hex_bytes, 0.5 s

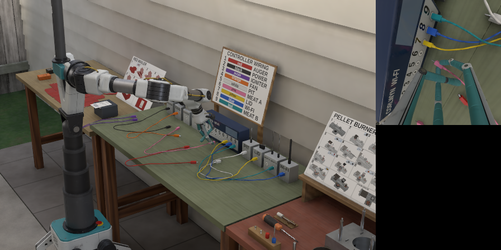R 123 1287 2763, 38 91 18, -83 42 -38, 38, tips 0 53 154, 9 5 201, -11 6 202. Base. Camera 1330, 0 40 92, 100 0 0

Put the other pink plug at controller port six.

81B731846810786705DF1800800800800800800800800800800800800
